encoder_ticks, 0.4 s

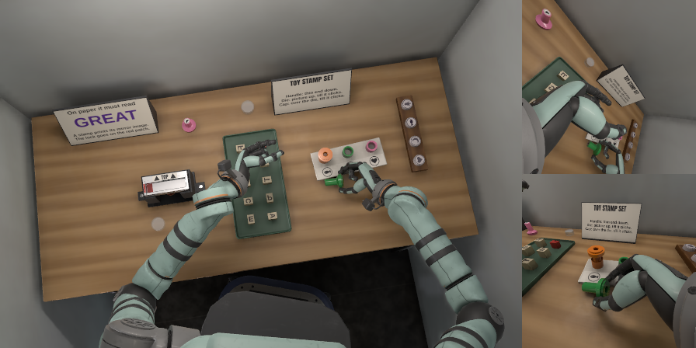R joints 29 39 -45 86 79 -37 40, 479 -104 822, -17 66 -73, 98 16 -8, 21, tips 12 15 105, 13 61 106, 6 37 63. L joints 11 18 -22 116 33 -60 150, 492 71 976, 54 -84 -1, -58 -38 72, 29, tips 13 -11 104, 13 -68 105, 5 -37 63. Torso joints 312. Base. Camera 163 25 2205, 21 5 -98, 17 -99 -2
2376,2495,1541,3026,2947,1630,2508,21,12,15,105,13,61,106,6,37,63,2175,2247,1797,3368,2422,1366,3754,29,13,-11,104,13,-68,105,5,-37,63,312,0,0,2048

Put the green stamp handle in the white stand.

2404,2519,1544,3101,2845,1540,2669,4,14,25,104,14,54,104,6,37,58,2200,2325,1820,3374,2449,1213,3756,29,13,-11,104,13,-68,105,5,-37,63,312,0,0,2048
